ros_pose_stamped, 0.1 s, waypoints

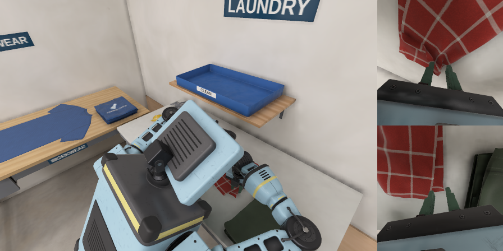R 482 -77 53, 3 3 -100, 26 -97 -2, 27. L 632 61 58, 40 0 -92, -35 93 -15, 29. Base. Camera -9 -390 860, 47 65 -59, 79 -62 -6
right_pose: {position: {x: 0.4820, y: -0.0767, z: 0.0534}, orientation: {x: -0.991, y: -0.130, z: -0.017, w: 0.013}}
right_gripper: {position: 0.0274}
left_pose: {position: {x: 0.6316, y: 0.0605, z: 0.0580}, orientation: {x: -0.188, y: 0.961, z: -0.040, w: 0.198}}
left_gripper: {position: 0.0288}
base: {forward: 0.0000, left: 0.0000, turn_left: 0.000}

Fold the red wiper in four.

right_pose: {position: {x: 0.4795, y: -0.0752, z: 0.0432}, orientation: {x: -0.998, y: -0.062, z: 0.000, w: 0.022}}
left_pose: {position: {x: 0.6328, y: 0.0535, z: 0.0554}, orientation: {x: -0.129, y: 0.972, z: -0.025, w: 0.195}}
base: {forward: -0.0002, left: 0.0004, turn_left: 0.000}
